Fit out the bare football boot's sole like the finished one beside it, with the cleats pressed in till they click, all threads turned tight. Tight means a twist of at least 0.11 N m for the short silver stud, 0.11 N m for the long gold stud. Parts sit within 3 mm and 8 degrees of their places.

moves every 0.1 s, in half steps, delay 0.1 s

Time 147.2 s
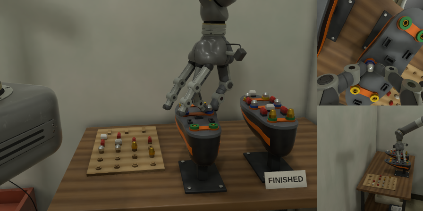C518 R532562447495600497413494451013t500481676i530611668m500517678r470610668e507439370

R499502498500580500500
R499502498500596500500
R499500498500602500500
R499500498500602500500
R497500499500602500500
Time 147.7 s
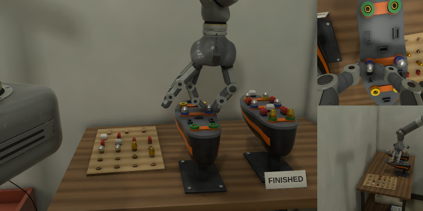C518 R532562446494600502405494532013t500480676i530611668m500516678r470610668e502435372

R497500499500602500500
R500502500500602500500
R500500500500602500500
R498500501502602499500
R498500501502602499500
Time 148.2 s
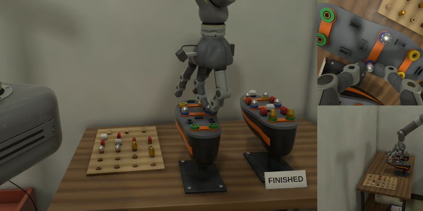C518 R532562446499600506475494597013t500480676i530611668m500516678r470610668e493429378

R500500500500602500500
R500502500500602500500e469492527
R498500501500602500500
R500500500500604500500
R501500502499604498500
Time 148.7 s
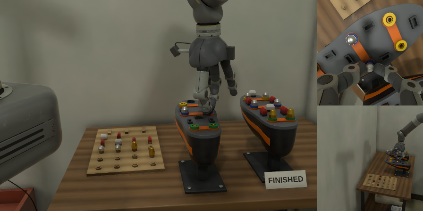C518 R532562446504600505567494574013t500480676i530611668m500517678r470610668e483427385

R500500500501604497500
R500500500502606499500
R500500500500608500500
R501500502500606500500
R500500500499606498500
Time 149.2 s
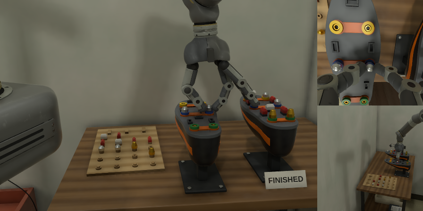C518 R532562446506600499598493482013t500480676i530611668m500517678r470610668e473429395

R502500499499608498500
R502500499500608500500e479516528
R502500499502606499500
R502500499501606497500
R500500500499608498500
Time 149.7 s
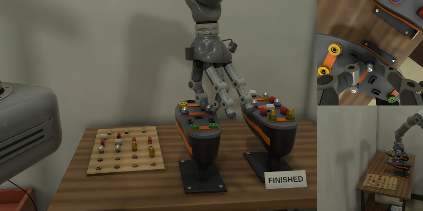C518 R532562446503600494535493406013t500480676i530611668m500516678r470610668e466433404

R500500500500608500500
R501502497500606500500
R501500497500606500500
R500500500500600500500e487516517
R499500498500584500500
